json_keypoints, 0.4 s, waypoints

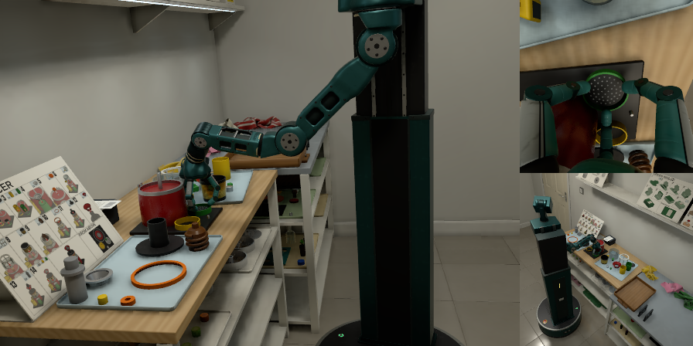R 171 -560 818, 0 0 -100, 37 93 0, 54, tips 0 -36 147, 30 17 147, -31 18 148. Base. Camera 1458 301 1320, -87 -43 -26, -42 90 -9
{"arm": {"points": [171.4, -559.6, 937.9, 157.6, -594.4, 818.0, 185.1, -525.4, 817.8], "thumb": [0.0, -35.6, 146.9], "index": [30.3, 17.5, 147.3], "middle": [-31.0, 17.9, 147.6]}, "base": [0.0, 0.0, 0.000]}

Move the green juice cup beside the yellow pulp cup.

{"arm": {"points": [171.3, -557.7, 959.9, 156.6, -594.9, 840.0, 186.0, -521.2, 839.8], "thumb": [0.0, -38.3, 147.3], "index": [33.7, 19.5, 147.0], "middle": [-33.3, 19.1, 146.9]}}
